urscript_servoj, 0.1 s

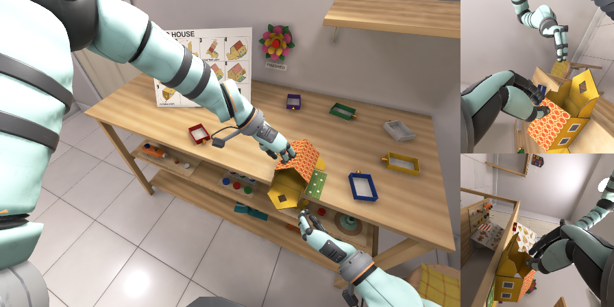R joints 29 58 -64 130 -47 -30 50, 406 -66 67, 87 26 -42, -7 91 41, 5, tips 13 30 104, 18 48 106, 4 47 105. L joints 126 43 -137 98 30 33 26, 509 30 140, 28 -24 -93, 31 94 -15, 12, tips 13 -27 104, 18 -51 105, 3 -52 106. Torso joints 209. Base. Camera 161 25 547, 61 24 -75, 31 -95 -5
servoj([0.5002, 1.0041, -1.1137, 2.2678, -0.8238, -0.5218, 0.8718]) # right
rq_move(238) # right
set_thumb([0.013, 0.030, 0.104]) # right
set_index([0.018, 0.048, 0.106]) # right
set_middle([0.004, 0.047, 0.105]) # right
servoj([2.1956, 0.7472, -2.3942, 1.7056, 0.5184, 0.5816, 0.4569]) # left
rq_move(216) # left
set_thumb([0.013, -0.027, 0.104]) # left
set_index([0.018, -0.051, 0.105]) # left
set_middle([0.003, -0.052, 0.106]) # left
set_torso([0.209])
set_base([0.000, 0.000, 0.0000])

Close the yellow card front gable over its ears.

servoj([0.3168, 0.8708, -1.0631, 2.1697, -1.3259, -0.5304, 1.0812]) # right
rq_move(254) # right
set_thumb([0.013, 0.034, 0.104]) # right
set_index([0.018, 0.042, 0.105]) # right
set_middle([0.004, 0.044, 0.105]) # right
servoj([2.2250, 0.6471, -2.4308, 1.5834, 0.4181, 0.6781, 0.6549]) # left
rq_move(215) # left
set_thumb([0.013, -0.026, 0.105]) # left
set_index([0.018, -0.052, 0.105]) # left
set_middle([0.003, -0.051, 0.106]) # left
set_torso([0.210])
set_base([0.000, 0.000, 0.0001])
